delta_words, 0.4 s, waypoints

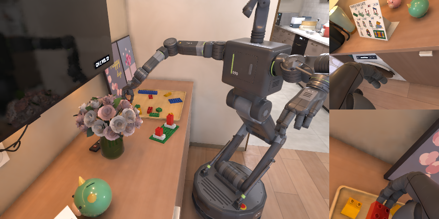R -246 602 1258, -1 100 0, -88 0 48, 25, tips 15 26 124, 24 66 125, 6 67 125, -10 40 61, -21 40 55. L 392 363 547, 0 100 0, 84 0 54, 77, tips 15 0 124, 24 -93 126, 6 -93 125, -10 -40 66, -21 -39 60. Base. Camera 692, 0 47 88, 100 0 0

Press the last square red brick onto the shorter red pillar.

R right 56 up 26 near 82 tipaway 0 close 15t504534486i497481494m499484494r500500497l500500498 L right 0 tipaway 0 close 1t500500500i500499500m500500500r500500499l500500500 B500500500
